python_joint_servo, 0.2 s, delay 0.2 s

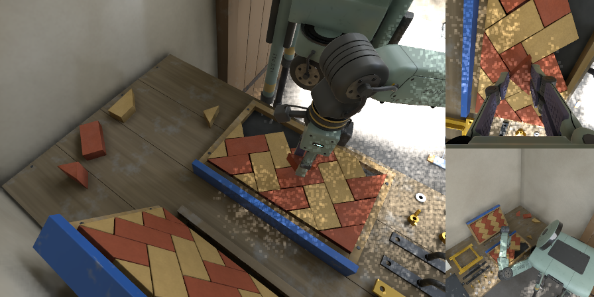R joints -79 108 56 125 55 105 29, 534 54 963, 1 -1 -100, -100 -8 -1, 34. Torso joints 547. Base. Camera 860 20 1454, -48 -23 -84, -42 91 -1
arm.servo_j([-1.376, 1.877, 0.973, 2.184, 0.960, 1.828, 0.505])
arm.gripper.move(0.034)
torso.move(0.547)
base.move(0.000, 0.000, 0.000)

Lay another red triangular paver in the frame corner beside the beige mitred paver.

arm.servo_j([-1.783, 1.863, 0.946, 2.231, 0.928, 1.837, 1.046])
arm.gripper.move(0.026)
